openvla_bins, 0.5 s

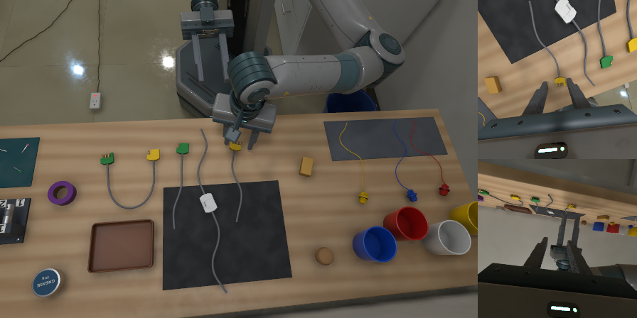R -61 -199 690, 13 98 -15, 99 -11 13, 50. L 0 -45 730, -8 37 93, -98 -20 -1, 50. Camera 1513, 8 -36 -93

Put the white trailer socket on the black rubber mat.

128 128 128 128 128 128 99 168 96 84 128 128 128 99
